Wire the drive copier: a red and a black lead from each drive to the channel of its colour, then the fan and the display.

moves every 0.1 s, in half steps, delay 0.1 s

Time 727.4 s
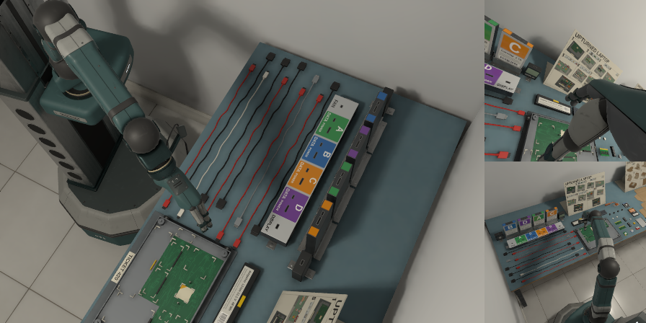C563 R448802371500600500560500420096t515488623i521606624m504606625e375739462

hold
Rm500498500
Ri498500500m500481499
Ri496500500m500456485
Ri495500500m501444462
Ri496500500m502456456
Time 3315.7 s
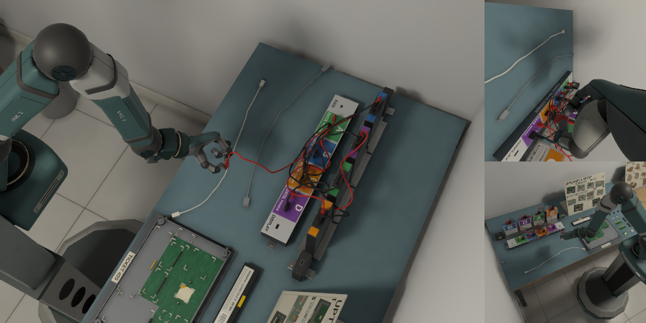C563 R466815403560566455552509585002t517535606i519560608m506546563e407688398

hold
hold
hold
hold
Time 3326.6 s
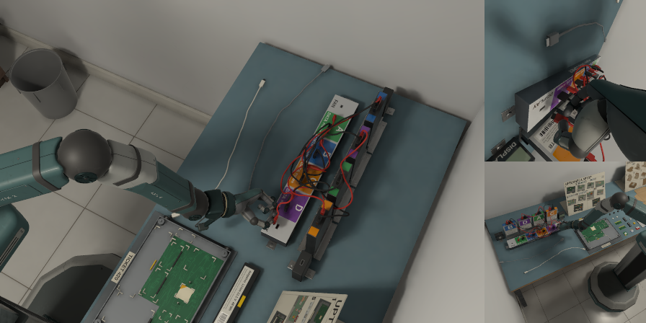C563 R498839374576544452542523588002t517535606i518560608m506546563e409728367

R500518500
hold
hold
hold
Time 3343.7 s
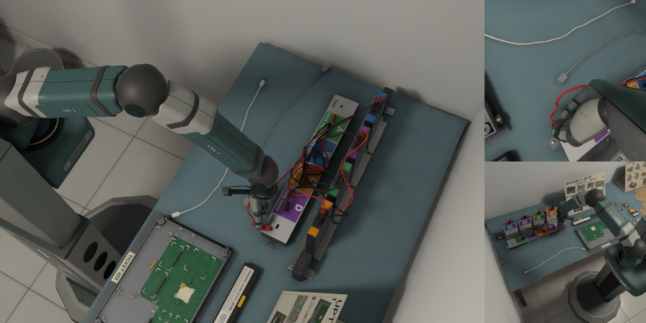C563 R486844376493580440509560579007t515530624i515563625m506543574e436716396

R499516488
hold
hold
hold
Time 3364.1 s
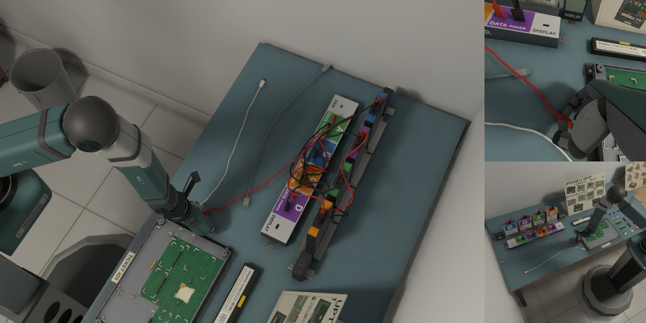C563 R446854386498584555553547429002t518534606i518559609m507544567e415711376

hold
hold
hold
R506500505503510510500
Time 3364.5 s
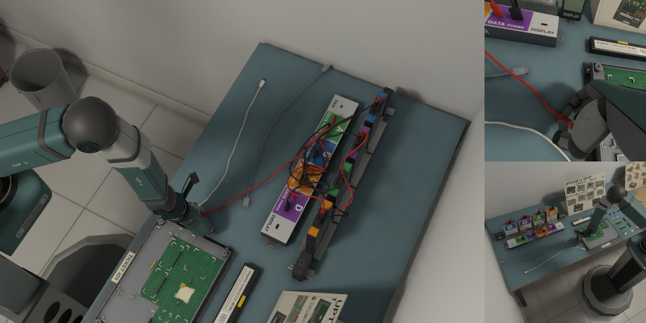C563 R446854386498584555553547429002t518534606i518559609m507544567e415711376

R512500509506522521500
R514500509506526525500
R512502509504526525500
R508502507502526526500
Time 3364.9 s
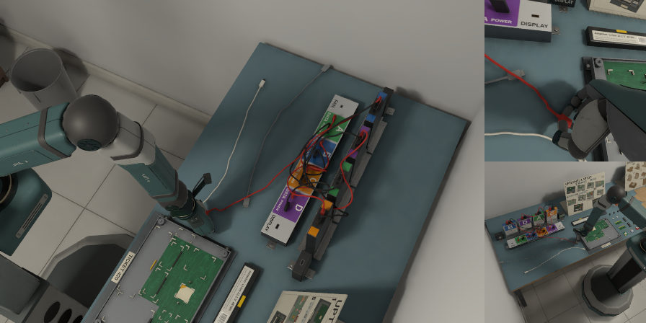C563 R448854388494581558531557424002t518534606i518558609m507544567e415711377

R505502506500526527500t499502499i501496497
R505504506500526527500
R502504506498526527500t500503499i501495497m500501499
R499502506496526528500t500504498m500501498
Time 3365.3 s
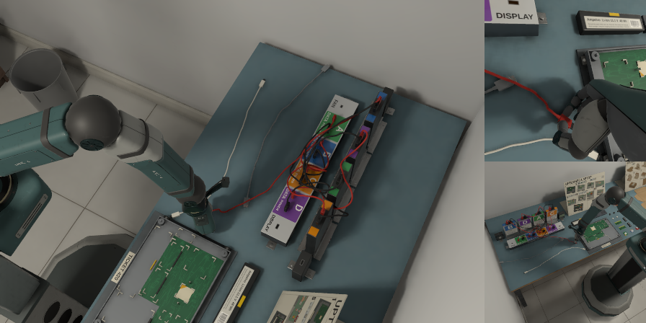C563 R449854389490580560504560420002t517533607i518558608m507544567e416713378

R501502504495526526500m500500497
R501502502495526526500t500505498i501495497m500500497
R500502500492524526500
R499500498492524526500
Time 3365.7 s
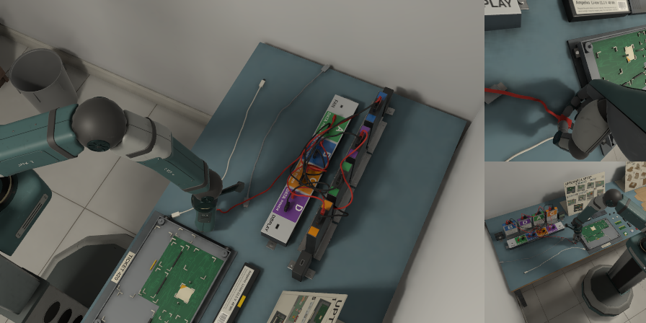C563 R449854389486580558478555419003t516533607i518558608m507544564e418718379

R499496498491520522500t501504498m500501499
R502500499498504504500t501502499i501497498m500501500
R502504499506486485500m500500502
R500506500509476476500m500499503
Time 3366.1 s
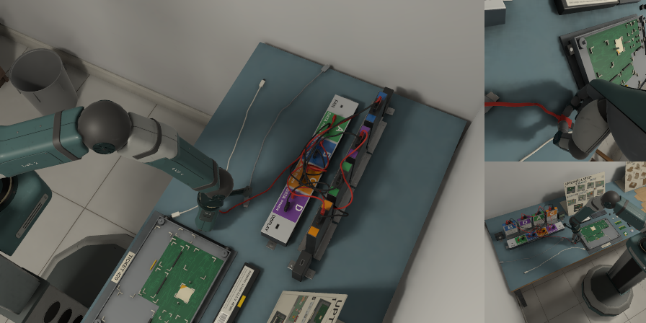C563 R449854389485580558472553420003t517533606i519558608m507545563e418719379

R502502499508474474500i500497499m500499503
R502504499508474474500
R503504498505474474500t500503499
R502504499504472472500t500504498i501496498m500500499
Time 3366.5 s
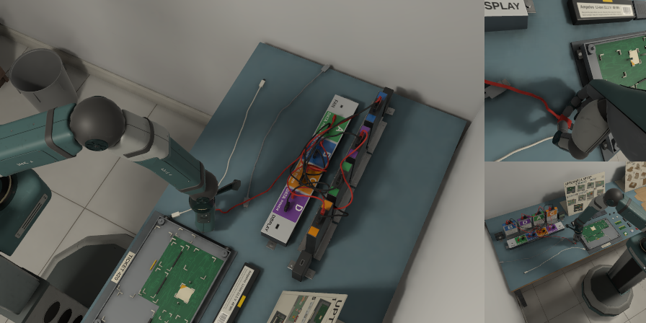C563 R449854389489580560498560420003t517533607i518558608m507544566e417714379

R504506499502472473500t500505498
R504506499502472473500t500505497m500501498
R506506501500472473500m500501498
R505506504500472473500m500501498
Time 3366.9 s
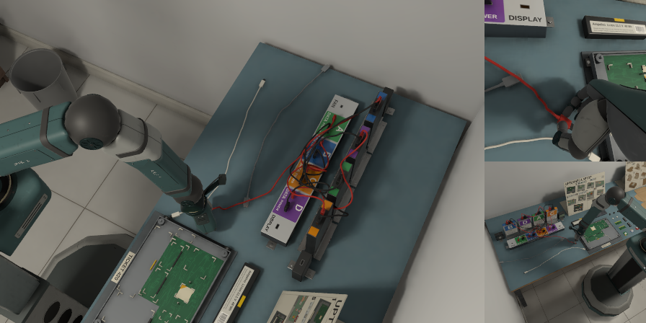C563 R450854389493581559526558423003t517533607i518557608m507545564e416712378

R505506506498474474500
R506506508497474472500
R506506508495474474500
R505508506494474472500
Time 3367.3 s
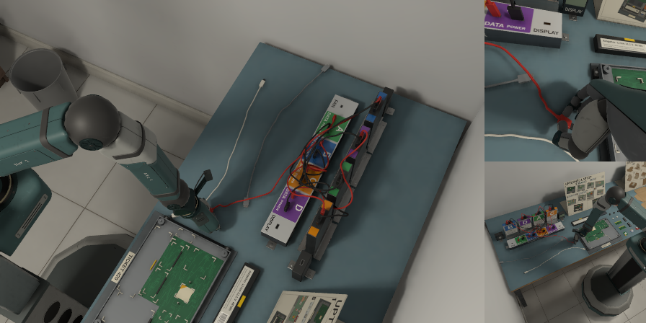C563 R451855389497583556551549429003t517533607i519558608m507545563e416712378

R503508508494476472500
R503508508493476470500
R503508508491478472500
R502506506491478472500
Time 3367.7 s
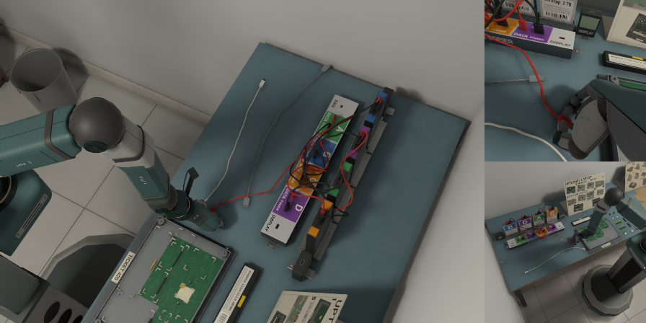C563 R452856389506586551571532437003t517533606i519558608m507545563e417716378

R499504506490478470500
R498502504487480470500
R497500502488480471500
R496502501486482475500
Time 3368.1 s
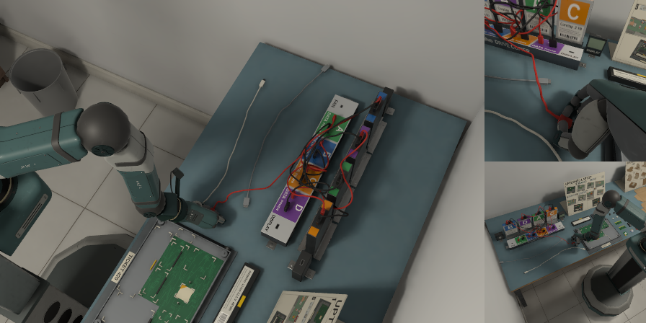C563 R453857389517588545584511447003t517534606i519558608m507545563e419721378

R496506501488484481500
R497504500493492488500t500502499i500497499
Rm500499502
R500502500500500500500m500499503
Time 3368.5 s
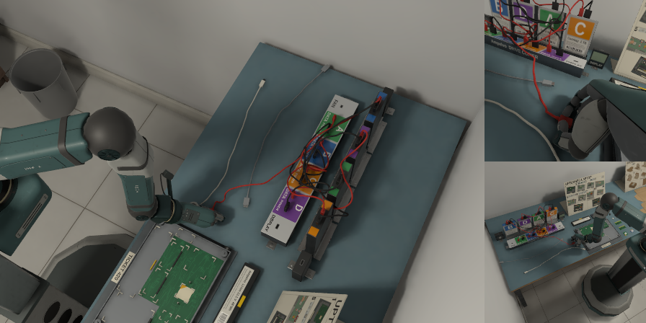C563 R452857389522588541588500453003t517534606i518558608m507545563e420725379

Rm500499503
Rm500500502
Rt500501499i500498499
Rt500501500i500499500m500500499
Rt500499500i500501500
Rt500496501i500503500
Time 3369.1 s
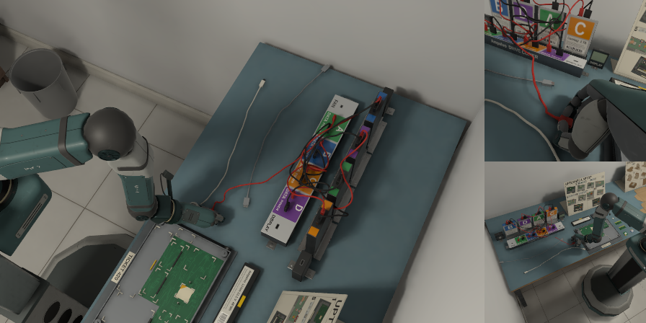C563 R452858389522588541588500453003t517533606i518559608m507544566e420725379

Rt500494501i499506500
Rt499488501i498513499m500500504
Rt500492500i499510499m500500506
Rt500496499i499506499m500500506
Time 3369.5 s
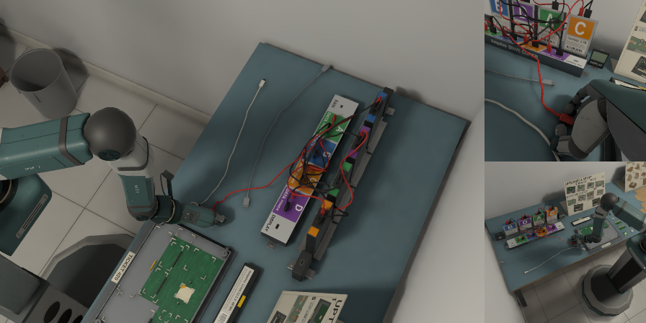C563 R452858389522588541588500453018t517523607i517570608m507544568e420725379

Ri500501500m500500505
hold
hold
Rm499500502
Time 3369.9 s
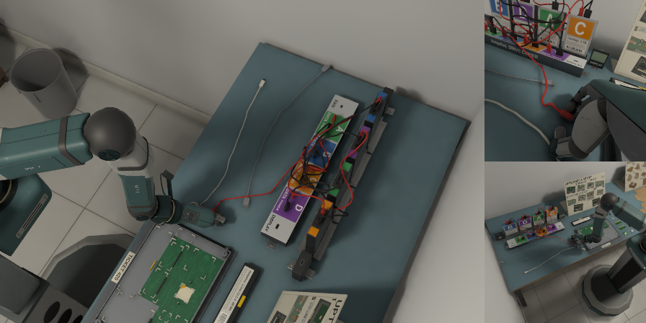C563 R452858389522588541588500453019t517523606i517571608m507544573e420725379

Rm499500502
hold
hold
hold
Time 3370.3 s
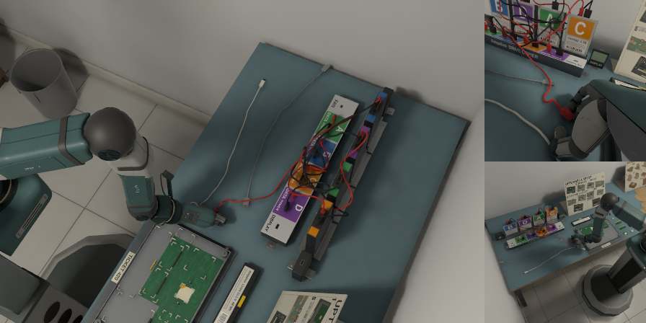C563 R452858389522588541588500453019t517523606i517571608m506544575e420725379

hold
R502484503496496501500t500504500i500496500
R505468504491490504500t500502499i500498499m500500499
R512464506485482506500t500504500i500496500
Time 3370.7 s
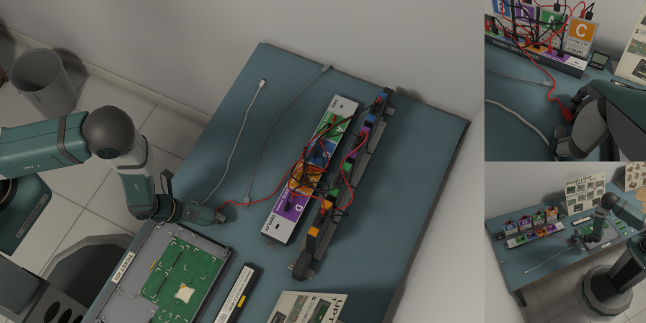C563 R453854389519590539590500456016t517525606i517569608m506544575e419721379

R516468508478476507500t500501499i500499499
R518472511476472508500t500502500i500498500
R518474511476470508500t500499500
R517474510478470507500t500500501
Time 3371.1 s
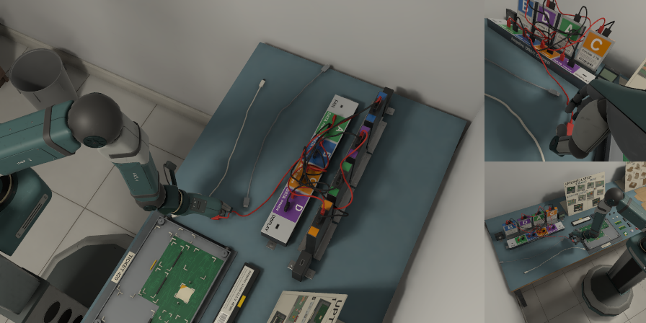C563 R456849391508596526597499475013t517527606i517567607m506544574e415711380

R516474508479474506500t500501500i500498500
R511484504488482504500t500499500i500500501
Rt500501500
R501500502
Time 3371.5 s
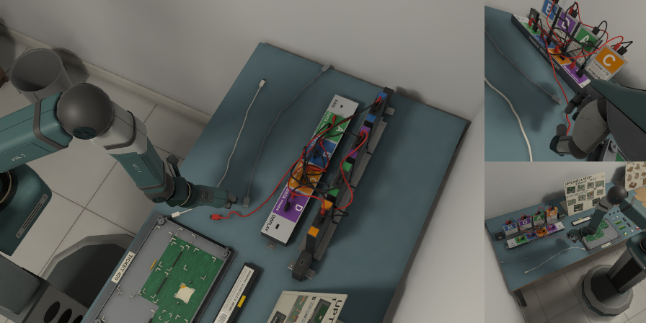C563 R458845391502598517599500488013t517527606i517567608m506544574e413707381

R501500502500500500500i500500499
R496498495
R482492466496504501500
R468484434493506500500
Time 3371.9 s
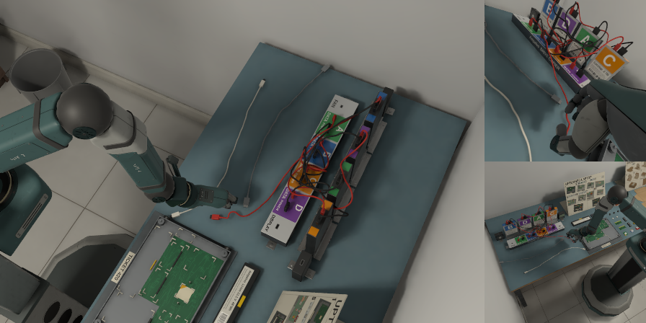C563 R457845389502599516599500487012t517528606i517567607m506544574e413706379

R457478419491506502500
R455480423491506502500
R471488452
R491496482497502500500
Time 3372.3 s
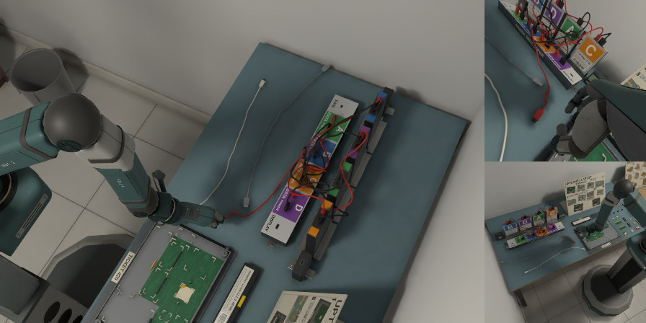C563 R449841374502599511599500483012t517528606i517567607m506544574e410701371

R499500496
hold
hold
hold
